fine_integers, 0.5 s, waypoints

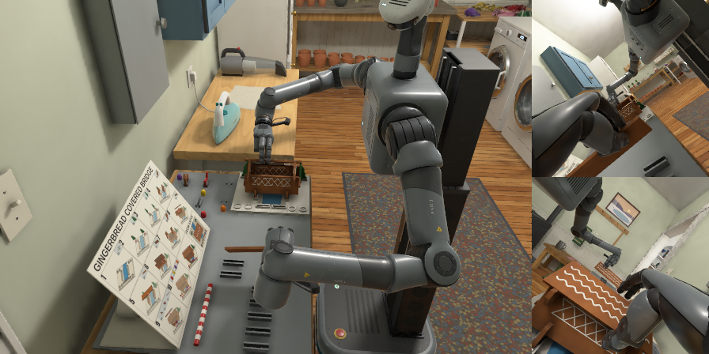R 458 -97 917, -2 58 -81, -1 81 58, 74, tips 17 1 124, 28 91 125, 6 91 125, -13 41 63. L 370 329 915, -1 -63 -78, -1 78 -63, 1, tips 17 -37 123, 24 -55 125, 6 -54 124, -13 -42 57. Base. Camera 347 1065 1638, 8 -82 -56, -100 -9 -1
45821,-9658,91661,239,-29790,-9537,7410,1668,67,12360,2764,9141,12496,560,9112,12461,-1321,4055,6282,36951,32923,91538,130,-29510,10434,127,1682,-3702,12300,2422,-5516,12450,560,-5443,12413,-1344,-4165,5717,0,0,0

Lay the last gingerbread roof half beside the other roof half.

45776,-10598,93284,121,-29928,-9469,7426,1669,164,12361,2782,9181,12492,560,9158,12460,-1333,4036,6605,37177,21505,95424,5,-25051,18803,0,1875,-5616,11528,2321,-4507,12054,560,-4510,11928,-1326,-4145,5721,-3,5,-6
